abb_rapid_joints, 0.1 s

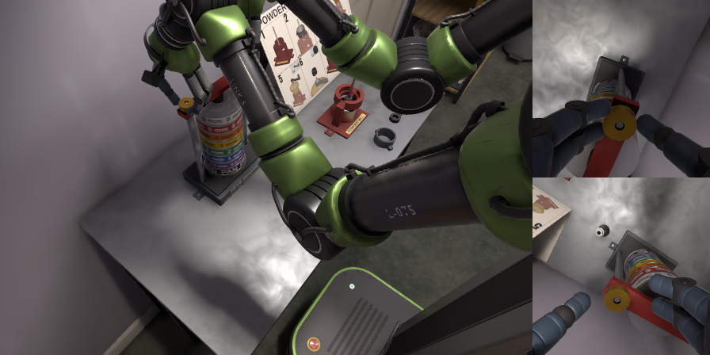R joints -28 29 100 -44 -114 -123, 572 -36 345, 0 0 -100, -61 79 0, 52, tips 0 -36 145, 12 32 146, -12 34 147. L joints -14 20 109 -18 -92 -158, 593 133 310, 0 0 -100, 97 25 -1, 24, tips 0 22 143, 12 -17 145, -12 -20 146. Torso joints 800. Base. Camera 170 432 785, 34 -45 -82, -78 -62 2
T_ROB_R: MoveAbsJ [-28.3,29.1,100.2,-44.0,-113.7,-123.2], vmax, fine, tool0;
T_ROB_R: g_MoveTo 51.8;
T_ROB_R: Set_thumb [0.0,-35.8,144.9];
T_ROB_R: Set_index [11.5,32.3,146.2];
T_ROB_R: Set_middle [-11.5,33.9,146.7];
T_ROB_L: MoveAbsJ [-13.6,19.7,108.8,-17.6,-92.0,-158.1], vmax, fine, tool0;
T_ROB_L: g_MoveTo 23.6;
T_ROB_L: Set_thumb [0.0,21.8,143.5];
T_ROB_L: Set_index [11.5,-17.4,145.2];
T_ROB_L: Set_middle [-11.5,-20.5,146.1];
Set_torso [800.0];
Set_base [0.0,0.0,0.0];

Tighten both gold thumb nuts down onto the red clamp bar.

T_ROB_R: MoveAbsJ [-29.3,21.8,113.1,-43.5,-114.9,-130.6], vmax, fine, tool0;
T_ROB_R: g_MoveTo 102.6;
T_ROB_R: Set_thumb [0.0,-65.3,145.4];
T_ROB_R: Set_index [11.5,60.9,146.6];
T_ROB_R: Set_middle [-11.5,62.0,146.7];
T_ROB_L: MoveAbsJ [-16.9,23.3,103.2,-36.0,-102.8,-132.4], vmax, fine, tool0;
T_ROB_L: g_MoveTo 22.0;
T_ROB_L: Set_thumb [0.0,20.4,143.0];
T_ROB_L: Set_index [11.5,-16.6,145.4];
T_ROB_L: Set_middle [-11.5,-18.9,145.7];
Set_base [-0.1,-0.1,0.0];
